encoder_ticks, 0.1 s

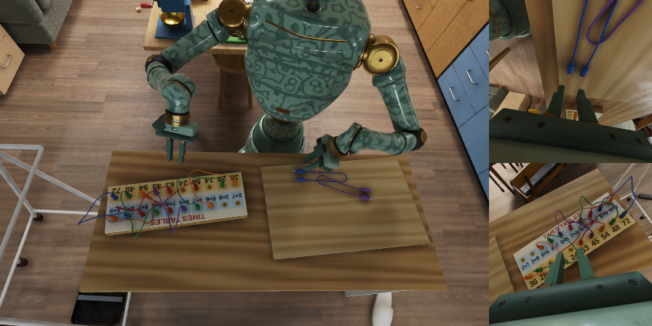R joints 59 45 -37 114 90 -119 -101, 547 -257 1081, 55 5 -83, 10 -100 0, 25. L joints 30 47 -32 135 -146 105 134, 361 142 971, 15 -48 -87, 96 29 1, 25. Torso joints 354. Base. Camera 877 44 1849, -45 -11 -89, -32 95 4
2722,2563,1622,3348,3076,698,903,25,2394,2577,1680,3585,383,3242,3577,25,354,0,0,2048

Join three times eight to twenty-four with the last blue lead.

2720,2563,1622,3352,3070,700,907,25,2372,2575,1675,3576,372,3220,3572,25,354,0,0,2048
